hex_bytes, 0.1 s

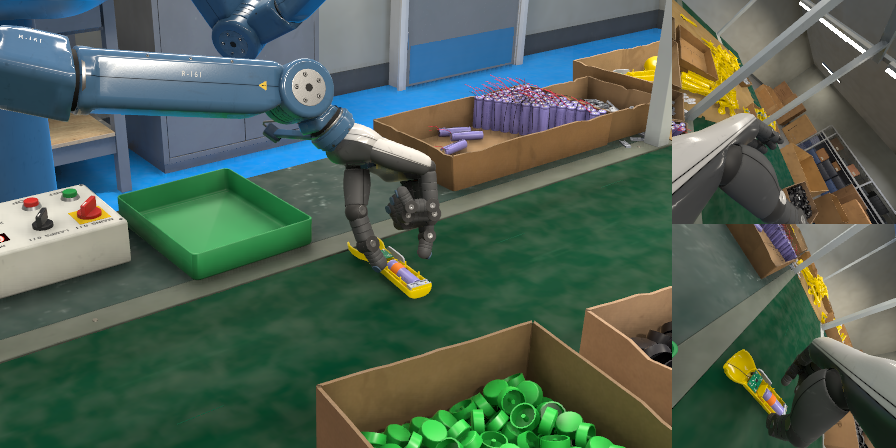R 96 599 1167, 20 91 -36, 87 1 50, 34, tips 21 28 176, 21 105 178, 8 61 105, -14 57 94, -31 56 84. L 230 220 1573, 14 1 -99, -98 -11 -14, 136, tips 21 15 175, 30 -148 177, 6 -149 178, -18 -150 173, -40 -147 146. Camera 647, 0 43 90, 100 0 0

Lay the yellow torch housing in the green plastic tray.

8167FE809800800800C0E800800800800800800800800800800800800800800800800800800800800800000800800800800800800800800800800800800800800800
